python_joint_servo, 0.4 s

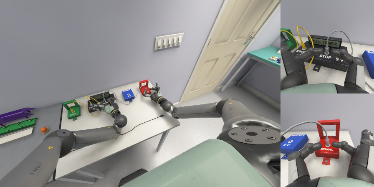R joints 39 56 -91 84 46 -10 161, 676 -338 861, 98 17 -10, 17 -98 -3, 24, tips 0 -22 128, 23 92 138, 0 19 130, -23 92 138. L joints 59 -3 -130 60 83 -83 138, 675 13 886, 96 25 -11, 24 -97 -8, 18, tips 0 18 129, 23 -103 128, 0 -17 131, -23 -98 133. Torso joints 751. Base. Camera 128 -34 1478, 63 -27 -73, -39 -92 0
right.servo_j([0.683, 0.979, -1.586, 1.465, 0.803, -0.172, 2.810])
right.gripper.move(0.024)
right.move_thumb(0.000, -0.022, 0.128)
right.move_index(0.023, 0.092, 0.138)
right.move_middle(0.000, 0.019, 0.130)
right.move_ring(-0.023, 0.092, 0.138)
left.servo_j([1.035, -0.046, -2.264, 1.055, 1.453, -1.445, 2.413])
left.gripper.move(0.018)
left.move_thumb(0.000, 0.018, 0.129)
left.move_index(0.023, -0.103, 0.128)
left.move_middle(0.000, -0.017, 0.131)
left.move_ring(-0.023, -0.098, 0.133)
torso.move(0.751)
base.move(0.000, 0.000, 0.000)

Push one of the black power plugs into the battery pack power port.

right.servo_j([0.807, 1.195, -1.629, 1.669, 0.532, -0.076, 2.802])
right.gripper.move(0.025)
right.move_thumb(0.000, -0.023, 0.129)
right.move_index(0.023, 0.101, 0.131)
right.move_middle(0.000, 0.021, 0.130)
right.move_ring(-0.023, 0.100, 0.132)
left.servo_j([1.309, 0.063, -2.473, 1.541, 1.429, -1.560, 2.512])
left.gripper.move(0.017)
left.move_thumb(0.000, 0.019, 0.129)
left.move_index(0.023, -0.102, 0.129)
left.move_ring(-0.023, -0.103, 0.130)
